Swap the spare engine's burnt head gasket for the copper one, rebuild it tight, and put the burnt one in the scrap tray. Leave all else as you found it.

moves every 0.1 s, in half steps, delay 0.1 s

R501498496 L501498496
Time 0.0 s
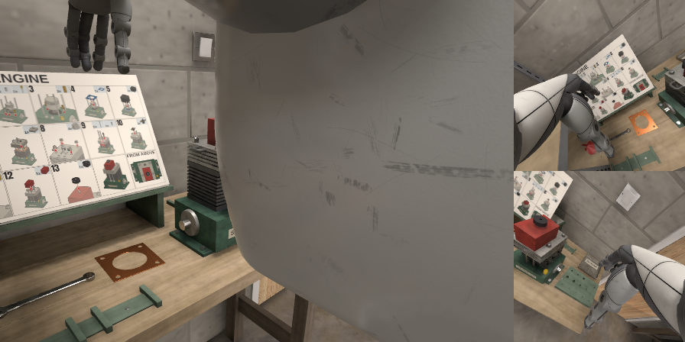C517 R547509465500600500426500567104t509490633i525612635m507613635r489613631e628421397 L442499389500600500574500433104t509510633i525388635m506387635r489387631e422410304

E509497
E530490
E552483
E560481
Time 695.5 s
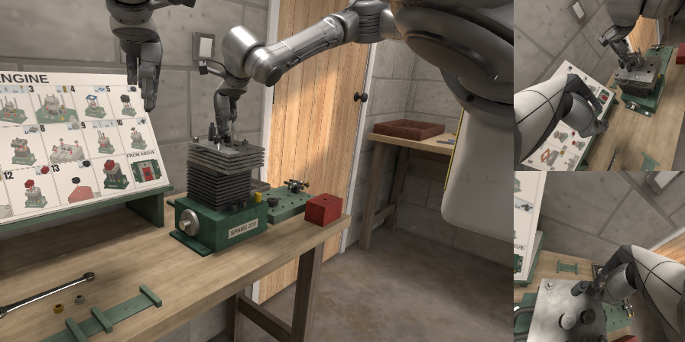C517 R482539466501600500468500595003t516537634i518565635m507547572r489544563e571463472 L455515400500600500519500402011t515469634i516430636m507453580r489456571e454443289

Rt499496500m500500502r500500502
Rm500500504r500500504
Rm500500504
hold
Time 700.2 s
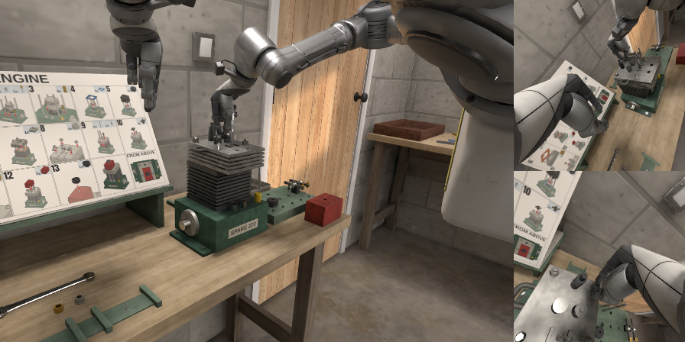C517 R482539466501600500437500578004t516536634i517565634m507547573r489545564e578466476 L455515400500600500519500402011t515469634i516430636m507453580r489456571e454443289

R503498500499394501500t499498500m500500502e563494523
R504498502499396501500t500498500i500501501m500500503r500500503
R504498502497406503500i500500501m500500503e517464498
R503498503497420503500m500500503r500500503
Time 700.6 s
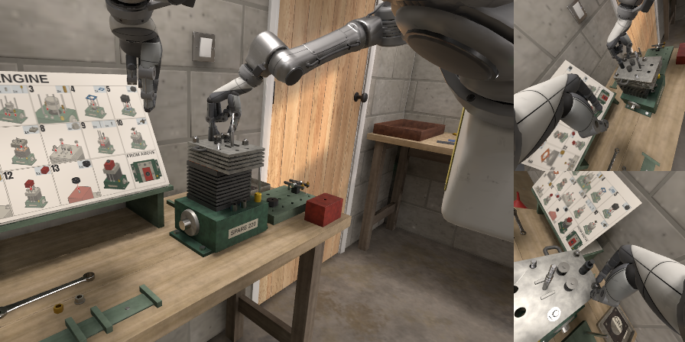C517 R482539466502600501400502505007t516533634i517567635m507547576r489544567e591461480 L455515400500600500519500402011t515469634i516430636m507453580r489456571e454443289

R500498503500430503500t500501500i499502501m500500504r500500504
R501498499500450503500t501505500i500498500
R503498497499480501500i501495500
R504498499t501505500
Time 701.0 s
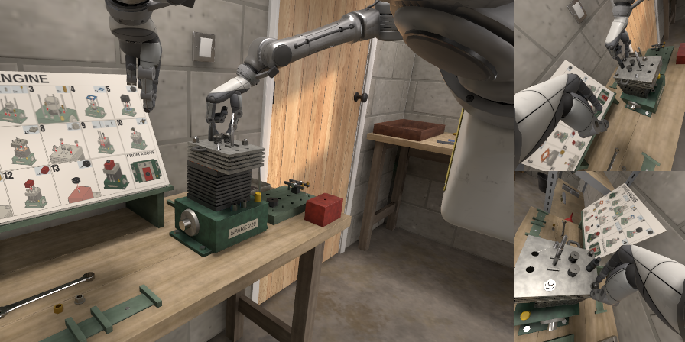C517 R482539466500600501404500471004t516536634i517567635m507547580r489544571e590460480 L455515400500600500519500402011t515469634i516430636m507453580r489456571e454443289

R503498497499498499500t501505500i500501500
hold
R501498499500504500500t500501500i500498500
R503498500500524500500t501505498i501493498m500500499r500500499
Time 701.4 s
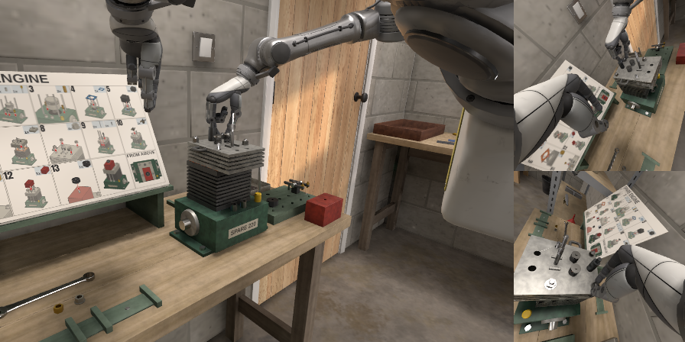C517 R482539466500600500405500470001t517540635i517566636m507547580r489544571e590461480 L455515400500600500519500402011t515469634i516430636m507453580r489456571e454443289

R503500500500548500500t500506498i501491498m500500496r500500497e506494500
R504500499500564500500t501506498i501492498
R504500496501578501500t500507498i501492498m500500497r500500497
R503500497501592501500t500507497i501491497m500500497r500500497
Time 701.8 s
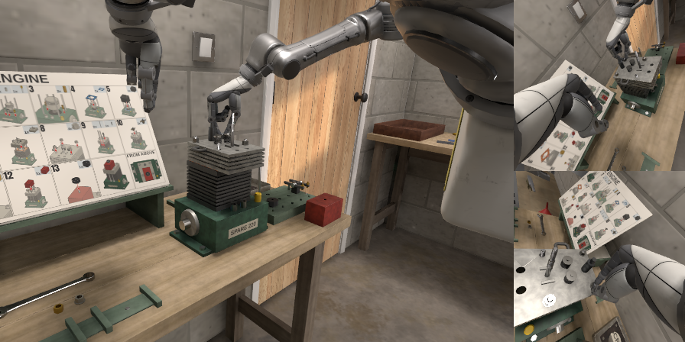C517 R482539466501600500400501506000t517542634i517562635m507547576r489544568e591460480 L455515400500600500519500402011t515469634i516430636m507453580r489456571e454443289

R502498496500602503500t500508498i501490497m500500497r500500497
R500498497501606501500t501508497i502490496m500500497r500501497e440512480
R500500497503606500500t501509497m500500497r500501497
R500500497501606499500t501510497i502490497m500500497r500501497e411502458
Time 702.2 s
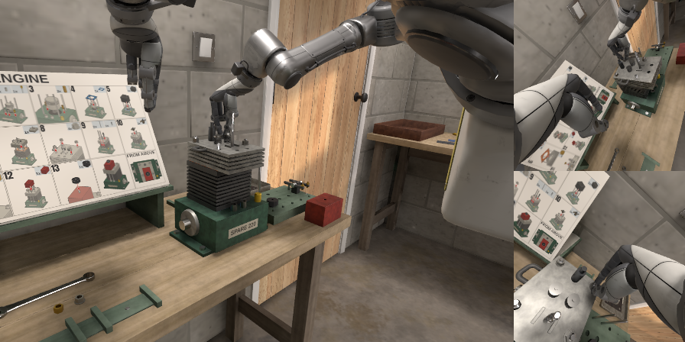C517 R483538466500600499430500572000t517541634i518561635m507548573r489544564e585464479 L455515400500600500519500402011t515469634i516430636m507453580r489456571e454443289

R499502496501606499500t500507498i500497499m500500497
R496502496501606499500t501507498m500500499
R496504496501576499500t500504499i500499500e428510456
Rt500501500i501500500m500500501r500500501
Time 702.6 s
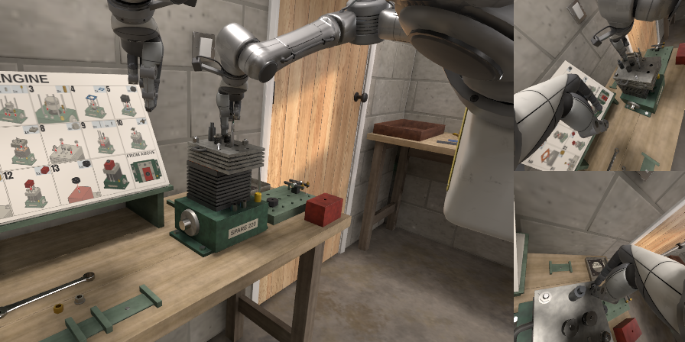C517 R483538466499600499497501600000t517539634i518560634m507548570r489545562e568465470 L455514400500600500519500402011t515469634i516430636m507453580r489456571e454443289

R501506501503478497500m500500501
R503506503501430499500t500500499i500499499
R506502503500404500500t500501499i500499499
R506500500500396500500t500501499i500500499e581500545
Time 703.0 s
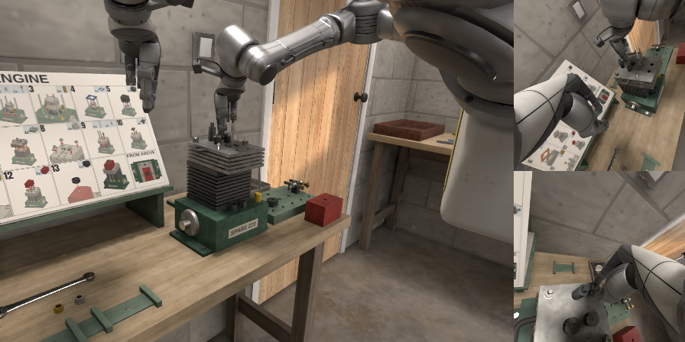C517 R482539466500600500472500596003t516536635i518563635m507548571r489545563e569464471 L454515400500600500519500402011t515469634i516430636m507453580r489456571e454443289

R506498500499394501500t500498500i500503500
R504498499499392501500t500498500e575500533
R506498500500394503500t499497500i499503501m500499503r500499503
R504498502500398503500m500499504r500499504
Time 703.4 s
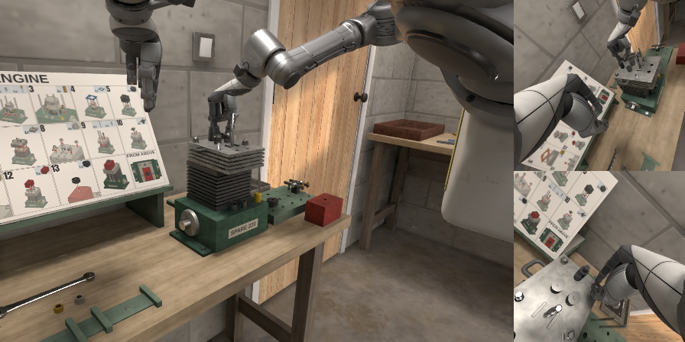C517 R482539466502600501413501550005t516535634i518565635m507548571r489545563e585464479 L455515400500600500519500402011t515469634i516430636m507453580r489456571e454443289

R504500502497406503500m500500504r500499504e517466498
R501498501497418503500t500499500m499500503
R500498503499428501500i500501500m499500503r500500502e487498495
R501498499499446501500t501504500i500498500m499500504r500500504
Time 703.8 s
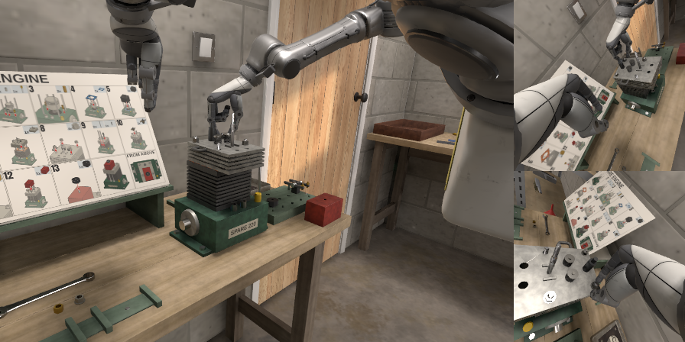C517 R482539466500600501401500487007t516534634i517566635m507547576r489544568e590457479 L455515400500600500519500402011t515469634i516430636m507453580r489456571e454443289

R503498497t501505500i500496500e497528506
Rt501505500m500500502e497516503
R504498499500498500500t501504500i500501500
Rt501504500
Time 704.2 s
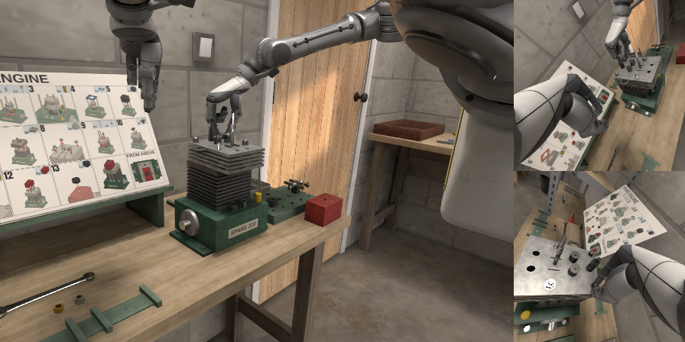C517 R482539466500600500405500470001t517538634i517564636m506547580r489544571e590461480 L455515400500600500519500402011t515469634i516430636m507453580r489456571e454443289

R501498499500502500500t500501500i500499500
R501498499500518500500t500503499i501494499m500500499r500500499
R501500499500544500500t501507497i502489497m500500497r500500497e500488497
R504500499501562499500t501508497m500500496e510520507
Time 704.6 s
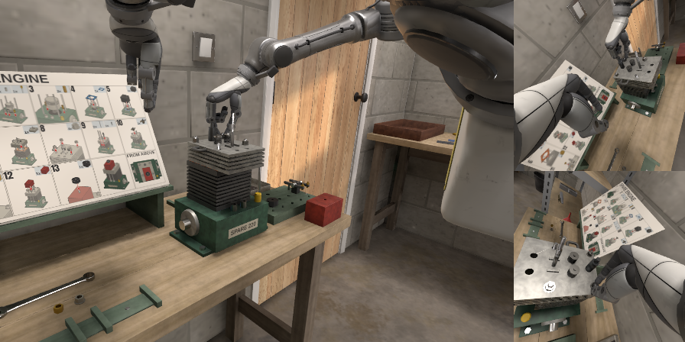C517 R482539466500600500402500479000t517540634i517563635m507547580r489544571e590460480 L455515400500600500519500402011t515469634i516430636m507453580r489456571e454443289

R504498496500556500500t500509497i501491497r500500497e510546513
R503498497500532503500t500509497i501490497m500500497r500500497
Rt501510497m500500497r500500497
Rt501510497m500500497r500500497
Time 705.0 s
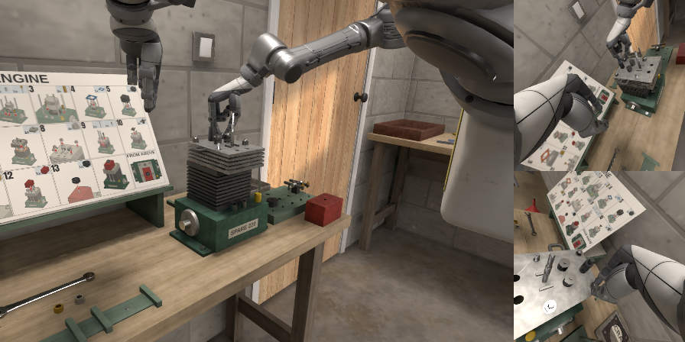C517 R482539467500600500401500510000t517541634i517562635m507547575r489544566e592465482 L455515400500600500519500402011t515469634i516430636m507453580r489456571e454443289

Rt501510497i502489496m500500497r500501497
R502500496500518500500t501510497m500500497r500501497
R502500496500558500500
R503500494500592500500t501511496m500500497r500501498
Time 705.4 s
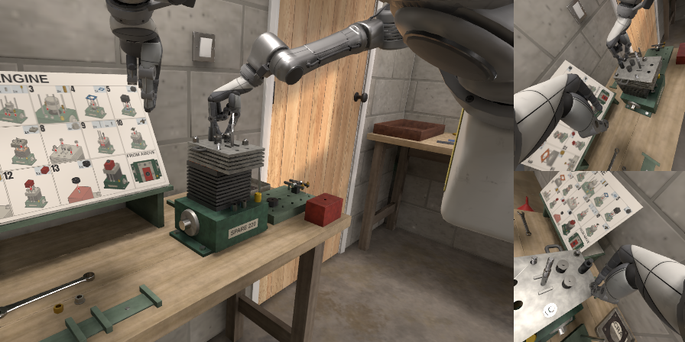C517 R482539467500600500402500520000t517540634i517563635m507547571r489545562e592465482 L455515400500600500519500402011t515469634i516430636m507453580r489456571e454443289

R500500494500604500500e442518483
R500500494500606500500
R500502497501606499500t501512496m500501498r500501499e415502462
R500502497501606499500
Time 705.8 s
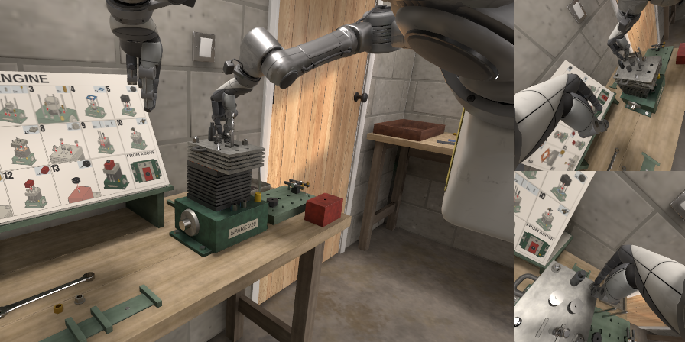C517 R483538466499600499442501581000t517539634i518562635m507547569r489546561e583469479 L455515400500600500519500402011t515469634i516430636m507453580r489456571e454443289

R499502496501606499500t501512496i501492497e407508448
R496502496503586497500
R497504497503546497500t501508498i500498499m500500501r500500501
Rm500500503r500499502
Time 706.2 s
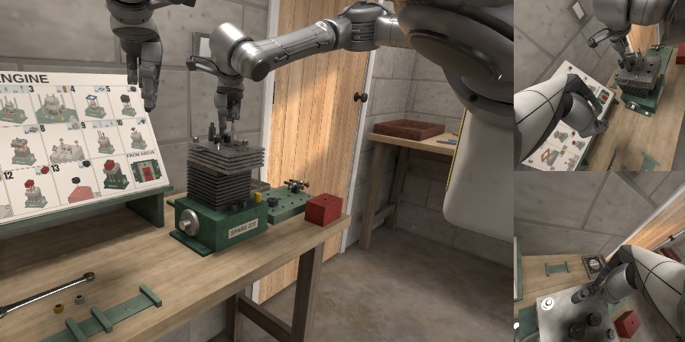C517 R482538466499600500504500600000t517541633i518559634m507548568r489546560e566469470 L455515400500600500519500402011t515469634i516430636m507453580r489456571e454443289

hold
R503506503500502497500t501506498i501496499m500499503r500499502
hold
hold
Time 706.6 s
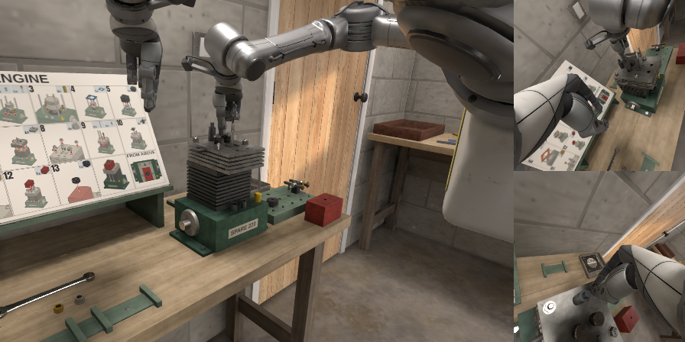C517 R482538466500600500507500600000t517540634i518560634m507548571r489545563e564470468 L455515400500600500519500402011t515469634i516430636m507453580r489456571e454443289

R503500500500500500500
hold
Rm500500501r500500501
Rt501507498
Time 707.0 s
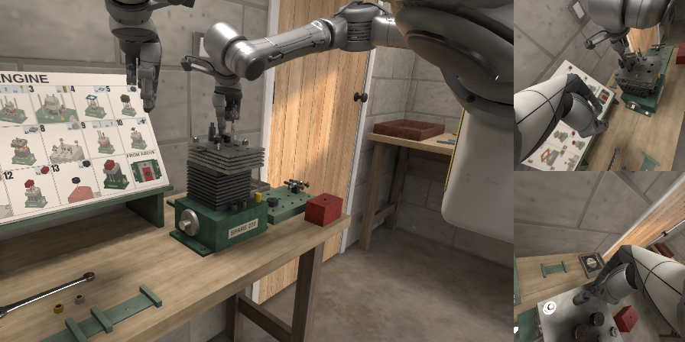C517 R482538466500600500507500600000t517541633i518560634m507547572r489545564e564469468 L455515400500600500519500402011t515469634i516430636m507453580r489456571e454443289

R503498500
hold
hold
hold
R503498500
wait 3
Rt501505499i500497500 L496516493501494501500i500501500
Rt501502500i500499500 L486538485501490501500
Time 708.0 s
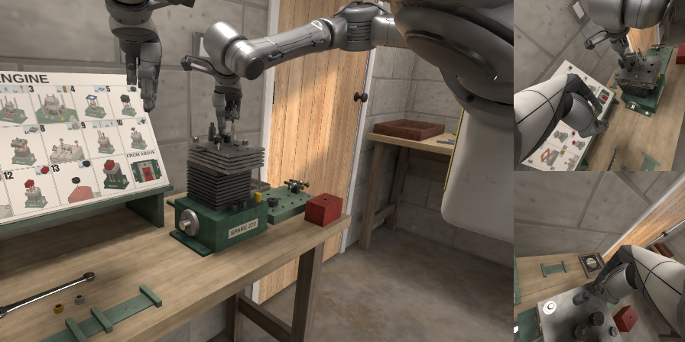C517 R482537466500600500507500600000t517541633i518561635m507547573r489545564e564469468 L455515400500600500519500402011t515469634i516430636m507453580r489456571e454443289

R501504501500502500500t500499500i500500499 L478562477500486500500
R503508503i500501499 L473576471500482500500
R504508502 L468584467500478500500
R504504502500498500500t500500499i500502500 L467586468500478500500
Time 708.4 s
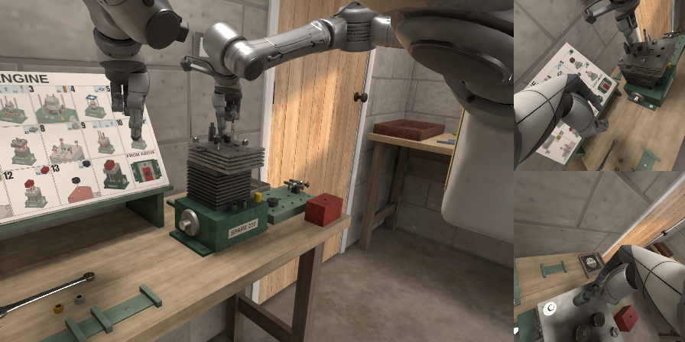C517 R482538466500600500508500600000t517539634i518561634m507547573r489545564e564470468 L449529395500600500531500405011t515469634i516430636m507453580r489456571e452450286

R503490500t500499500i500503501 L467588468500478500500e486552491
R503474500t499494500i499508501m500500501r500499501 L467588468501480501500e489550494
R506452500t499492500m500499503r500499504 L467586465501480501500e490554493
R511442500500498500500t499494500m500500505r500499505 L468586464500478500500e489562491
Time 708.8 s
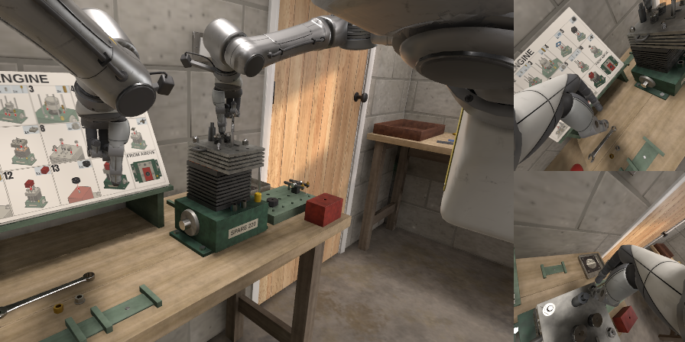C517 R482535466500600500507500600006t516535634i517567635m507547573r489544565e564468468 L441548388500600500545500411011t515469634i516430636m507453580r489456571e449461283

R528450506500488500500m500500505r500499505 L467584465500478500500e490562495
R546464511500476500500t500499501i499501501m500500502 L468588467501478501500e492558497
R566474520500468500500m500500502r500500502 L467588468501478501500e494564500
R576478522499464501500 L467584468499480501500e494560497
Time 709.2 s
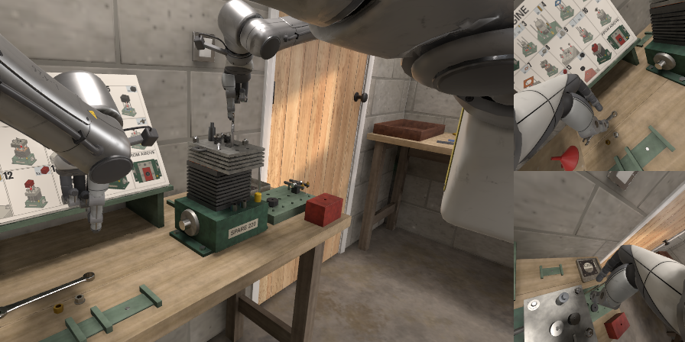C517 R488525467500600501495499600012t515530634i517571636m507547578r489543571e572462472 L434567380501600500559500419011t515469634i516430636m507453580r489456571e447473281

R580480523499462499500 L470582468499480501500e496562498
R579478522499460499500 L471574470501480501500e499556501
R579480522499460499500 L478560477501486501500
R579478522500462500500 L485538484501490501500
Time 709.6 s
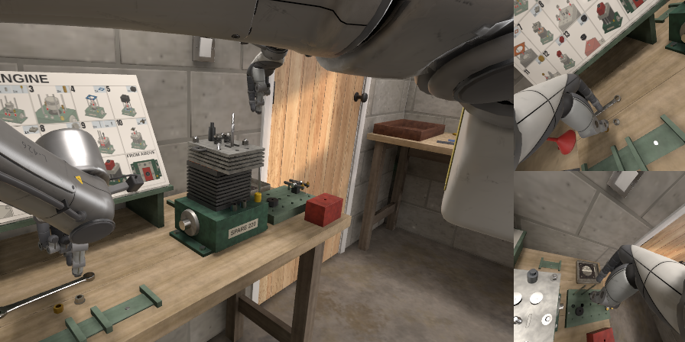C517 R504521472500600501467499594012t515530634i516570636m507547579r489544571e593458480 L427584374501600500570499429011t515469634i516430636m507453580r489456571e447485280

R581482522499462499500 L495518491
R579480522497462500500 L500504497
R576480522499464501500
R572482520500466500500
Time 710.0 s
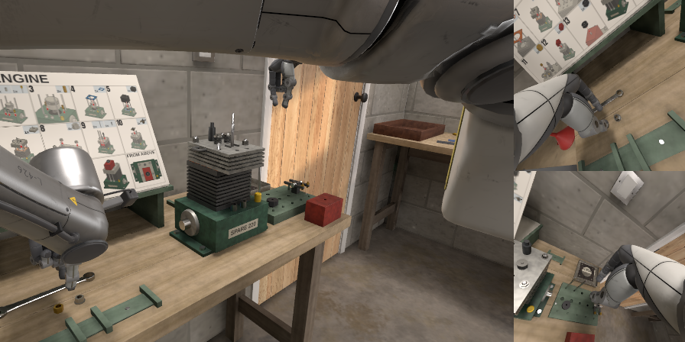C517 R521517477500600500442499581012t515530634i516570636m507547579r489544571e618457484 L425587373500600500572500431011t515469634i516430636m507453580r489456571e447489280

R556486516499472499500
R541490511497480500500
R521494505
R507496502500498500500
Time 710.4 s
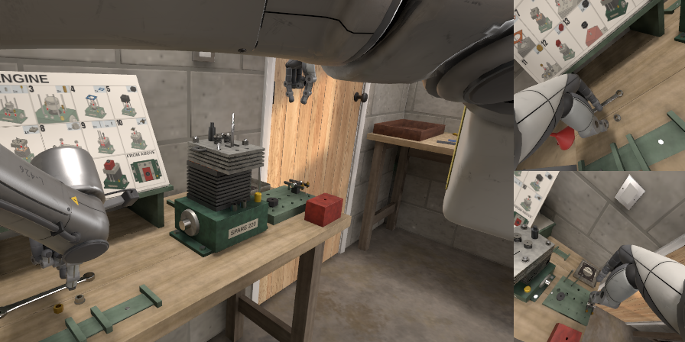C517 R531515480500600500428500569012t515530634i516570636m507547579r489544571e637456482 L425587373500600500572500431011t515469634i516430636m507453580r489456571e447489280

hold
hold
hold
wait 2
R500498497
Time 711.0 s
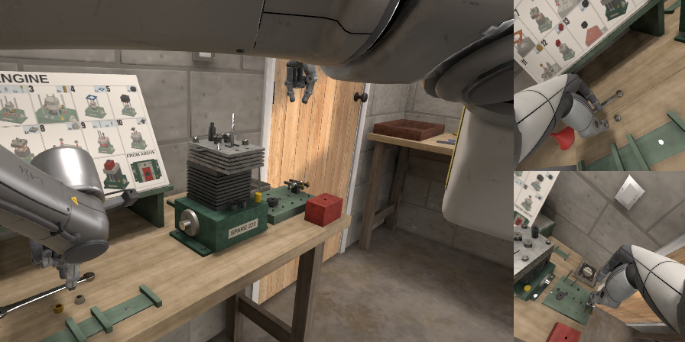C517 R531515480500600500428500569012t515530634i516570636m507547579r489544571e638456482 L425587373500600500572500431011t515469634i516430636m507453580r489456571e447489280

hold
hold
hold
L504500502500492500500
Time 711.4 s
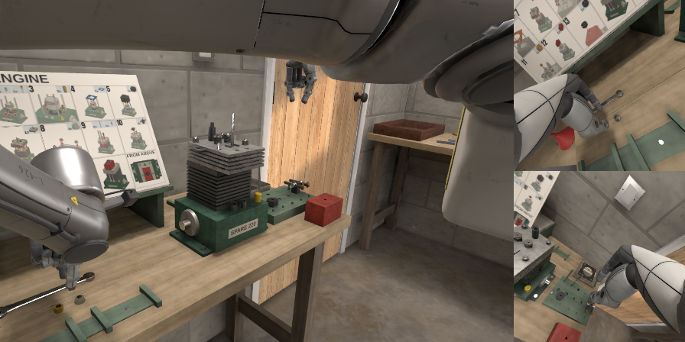C517 R531514480500600500428500569012t515530634i516570636m507547579r489544571e638456482 L425587373500600500572500431011t515469634i516430636m507453580r489456571e447489280

L504502502500484500500
L506504503500474500500
L504506504500468500500
L504508504499466501500
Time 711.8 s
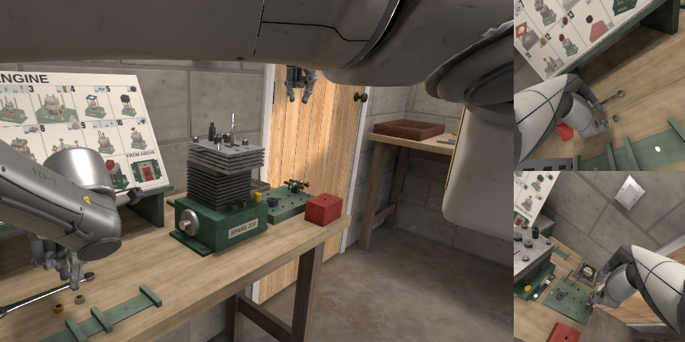C517 R531514480500600500428500569012t515530634i516570636m507547579r489544571e638456482 L426588373500600500581500442011t515469634i516430636m507453580r489456571e447491281

L507508504499466501500e493518534
Re497494497 L507506504499464501500e498516535
L505506506500464500500e495518535
L504508504500464500500
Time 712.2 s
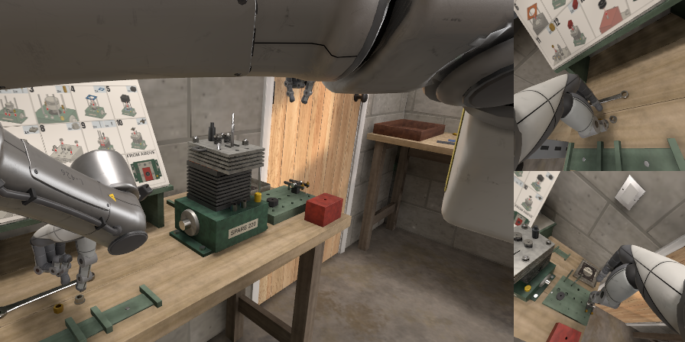C517 R531514480500600500428500569012t515530634i516570636m507547579r489544571e638456482 L427590374500600500593500464011t515469634i516430636m507453580r489456571e446495287

L504508504499464501500
L506508503499466501500
L506506503499468501500
L504506502499472501500
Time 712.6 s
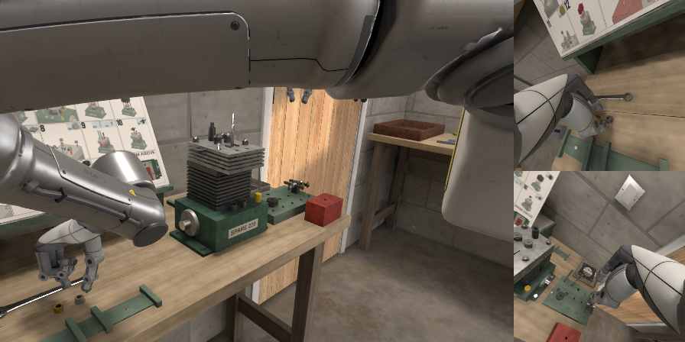C517 R531515480500600500428500569012t515530634i516570636m507547579r489544571e638455481 L427592375500600500599500489011t515469634i516430636m507453580r489456571e445499293

L504508502499478501500
L503514500
L504520502e501512516
L503522500500500500500e501512513
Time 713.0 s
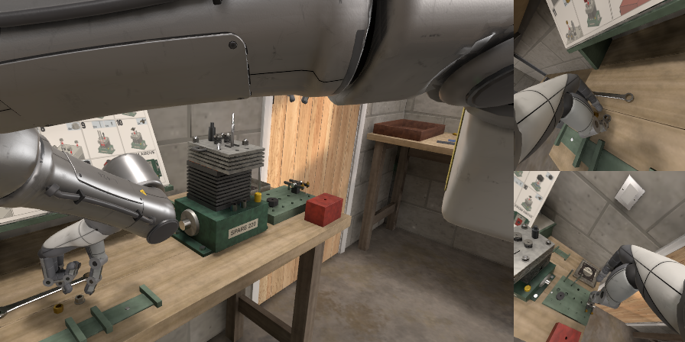C517 R531515480500600500428500569012t515530634i516570636m507547579r489544571e638455481 L428595376500600500600500502011t515469634i516430636m507453580r489456571e445503297

L500520500e501512510
L501514499
hold
hold
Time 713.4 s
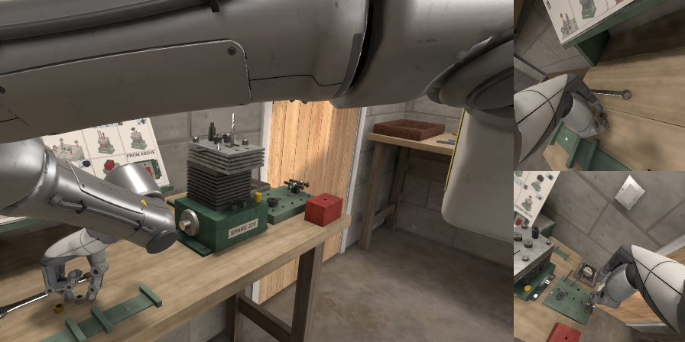C517 R531514480500600500428500569012t515530634i516570636m507547579r489544571e638455481 L428599376500600500600500502011t515469634i516430636m507453580r489456571e446505299

hold
L501500499501502499500t500498501i500504500
L501500499501504499500t501496501i501506500
L503500500500502500500t501496500i501506500
L503502500500498500500t501494500i501507500
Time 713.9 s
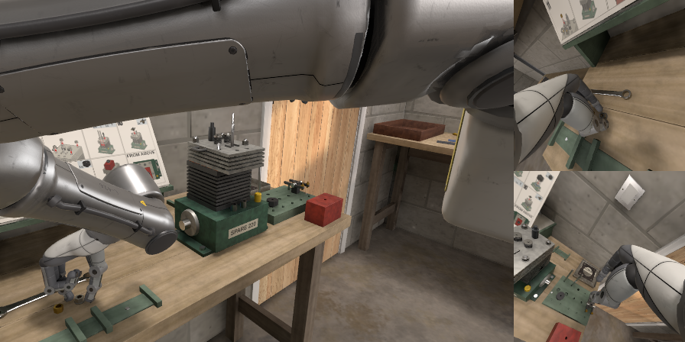C517 R531515480500600500428500569012t515530634i516570636m507547579r489544571e638455481 L427599376500600500600500501008t516467635i516432636m507453580r489456571e446505298

L503502500500500500500t501495500i501507500
Lt501498500i501508499
Lt500496498i501507497
L504502499500498497500t501492497i502511496m500500497r500500498
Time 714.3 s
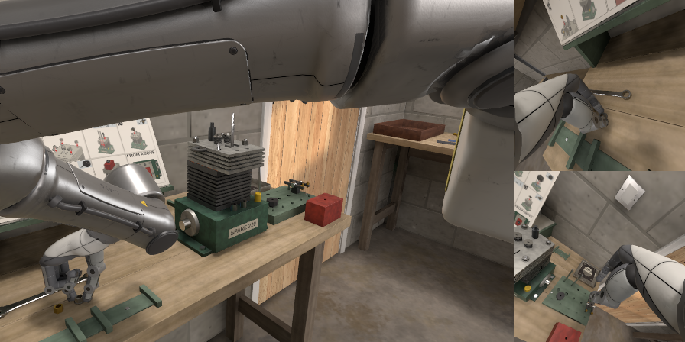C517 R531514480500600500428500569012t515530634i516570636m507547579r489544571e638455481 L427598376499600500600501501002t516464635i517437637m507453580r489456571e446505298

Lt501487495i502512495r500500497
Lt501487496m500500496r500500497
Lt501488497i502512496m500500497r500500497
Lt501488497m500500497r500500497
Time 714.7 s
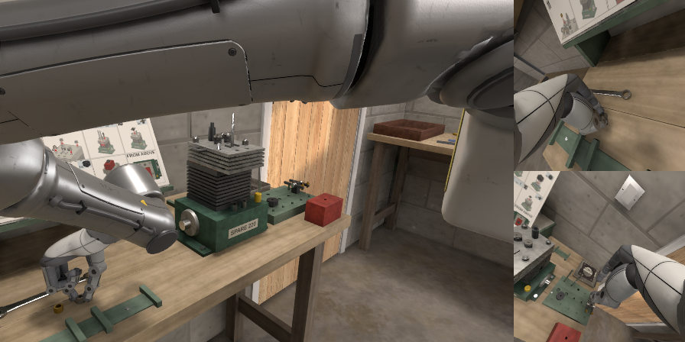C517 R531515480500600500428500569012t515530634i516570636m507547579r489544571e638455481 L428599376500600500600500502001t516463634i517438636m507453577r489456568e446505298

L501500499t501488497m500500497r500500497
L501496499t501488496m500500497r500499497
L503488500
L503478500t501488496m500500497r500499497
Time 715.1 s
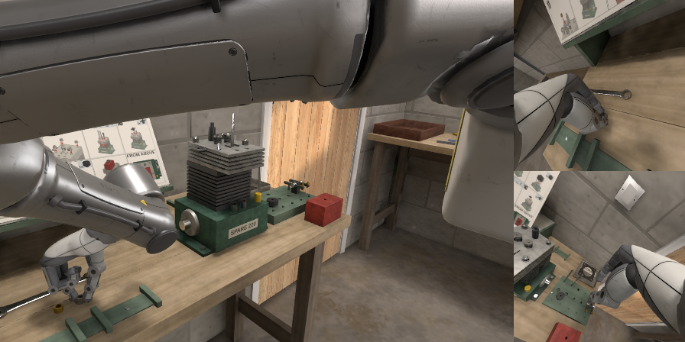C517 R531514480500600500428500569012t515530634i516570636m507547579r489544571e638455481 L428598376500600500600500502001t516463634i518438636m507453573r489456564e446505298

L501470499
L500470497t501489497m500500497r500499498
L501472499
L501482499t501488497m500499498r500499499
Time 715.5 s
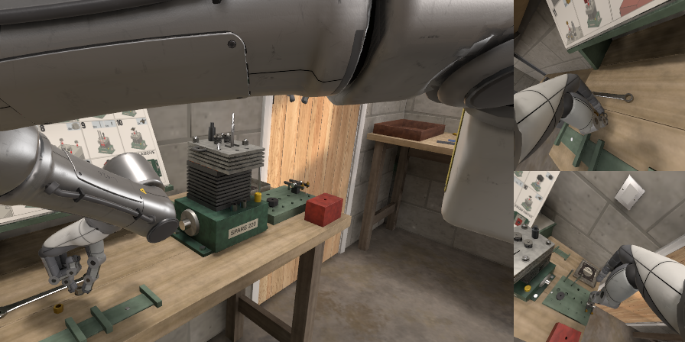C517 R531514480500600500428500569012t515530634i516570636m507547579r489544571e638455481 L428593376500600500600500502001t516462634i518438636m507452570r489455561e445502297

hold
hold
hold
hold
L501476501
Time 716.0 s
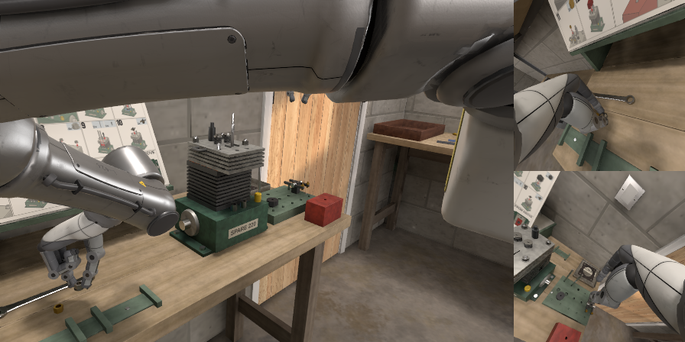C517 R531514480500600500428500569012t515530634i516570636m507547579r489544571e638455481 L428591376500600500600500502001t516463635i518438636m507451568r489454560e445501296

L503454503e496470501
L508442506
L515442510
L526438522500504500500
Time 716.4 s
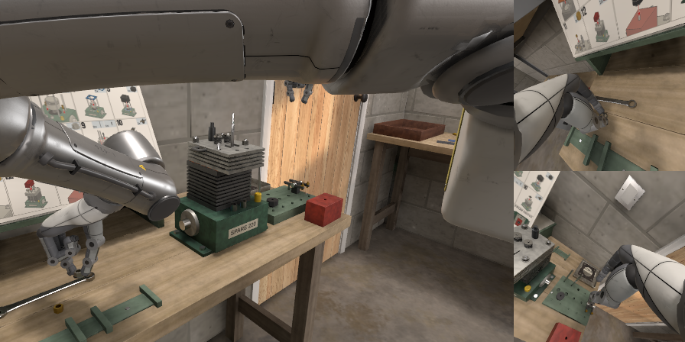C517 R531514480500600500428500569012t515530634i516570636m507547579r489544571e638455481 L428584377500600500600500502001t516463635i518438636m507451568r489454560e444496296

L536434532500506500500
L547428541500508500500e495466535
L554422545497508500500
L557418548497508500500
